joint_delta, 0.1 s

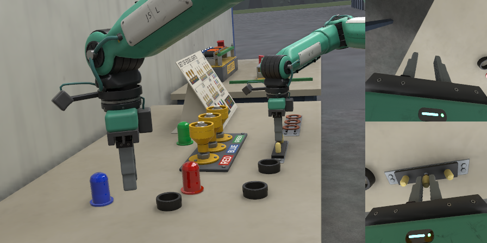R joints 90 69 -103 130 -98 80 -120, 427 -306 51, 0 0 -100, 2 -100 0, 15. L joints -43 134 29 94 121 -67 46, 603 405 181, 0 1 -100, 36 -93 -1, 34. Torso joints 590. Base. Camera 297 1076 442, 29 -93 -23, -96 -28 -8

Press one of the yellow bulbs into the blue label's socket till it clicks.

R536489535477558543480494 L499500500499500500500500 B500500500
